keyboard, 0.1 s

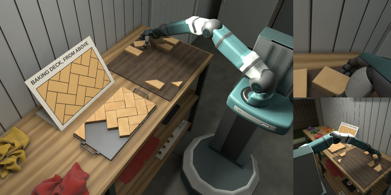R 0 1086 1406, -43 90 -6, -23 -4 97, 58, tips 15 11 125, 21 83 125, 4 84 125. Base. Camera 1114, 2 76 65, 100 -3 0

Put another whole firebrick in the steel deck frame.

> x3 thumb 0 5 0 index 0 -5 0 middle 0 -6 0
